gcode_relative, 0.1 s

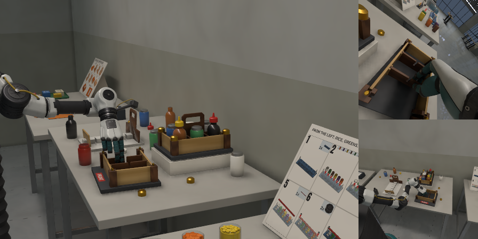R 301 -676 917, 2 -4 -100, -50 -87 2, 4, tips 15 37 124, 25 56 127, 6 55 125, -9 40 58, -21 38 57. Base. Camera -711 -1990 1431, 69 69 -23, 70 -71 -2

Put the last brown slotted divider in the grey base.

G91 G1 X0.0 Y0.0 Z0.0 A0.0 B0.0 C0.0 S11.4
M100 (thumb) 0.1 -1.0 0.2
M100 (index) 0.1 2.1 -0.2
M100 (middle) -0.1 1.7 0.2
